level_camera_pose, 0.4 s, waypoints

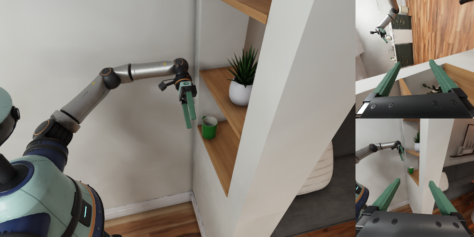R 47 458 32, 20 16 97, 97 11 -22, 80. L 28 482 551, 15 48 -86, -14 88 46, 80. Camera 800, -2 65 76, 100 4 0
R512614258520516597597511478080 L507621388515548414486588546080

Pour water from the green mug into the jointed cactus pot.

L522638380533507406474597498080
